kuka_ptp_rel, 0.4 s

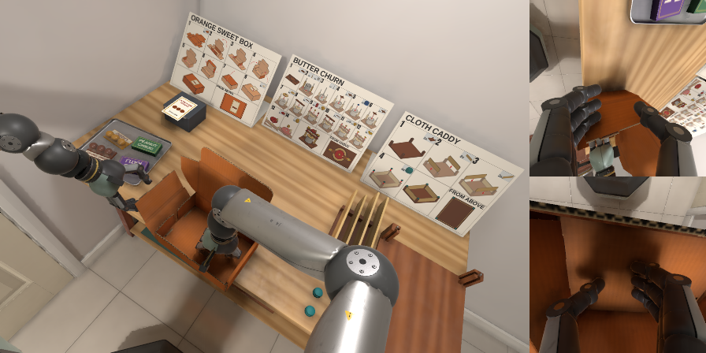R joints 87 4 -114 87 -62 -6 72, 493 38 21, 8 5 -100, -18 98 3, 37, tips 0 -28 144, 23 28 146, 0 27 146, -23 27 147. L joints 84 85 -109 126 -33 -12 -55, 476 299 115, 46 -36 -81, 89 18 43, 47, tips 0 33 145, 23 -32 147, 0 -32 146, -23 -32 147. Torso joints 767. Base. Camera 210 -106 828, 59 17 -79, 50 -85 19

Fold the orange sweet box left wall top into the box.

R: PTP_REL {A1 0.05, A2 0.02, A3 0.03, A4 0.11, A5 -0.05, A6 -0.03, A7 0.08}
R: GRIP(39.0)
L: PTP_REL {A1 1.07, A2 -7.16, A3 2.11, A4 -5.43, A5 -5.64, A6 12.40, A7 28.01}
